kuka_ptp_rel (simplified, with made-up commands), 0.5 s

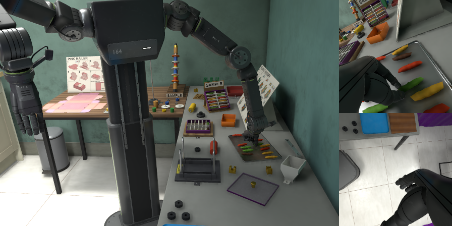R joints -42 129 21 99 119 -68 12, 421 -359 445, -70 -12 -71, 70 13 -71, 81, tips 13 -10 103, 18 89 104, 3 90 105, -11 90 102, -24 88 86. L joints 36 50 -118 48 -87 53 9, 182 548 19, 2 25 -97, 100 -8 -1, 0, tips 13 -30 105, 13 -48 106, 6 -37 59, -9 -34 52, -18 -33 47. Torso joints 903. Base. Camera 1219 -265 716, -87 32 -37, 36 93 -6

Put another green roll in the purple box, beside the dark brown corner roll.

R: PTP_REL {A1 0.13, A2 -0.11, A3 -0.08, A4 0.12, A5 -0.07, A6 0.00, A7 0.02}
L: PTP_REL {A1 9.78, A2 15.86, A3 -2.46, A4 25.71, A5 -7.59, A6 2.58, A7 11.38}
L: GRIP(0.2)
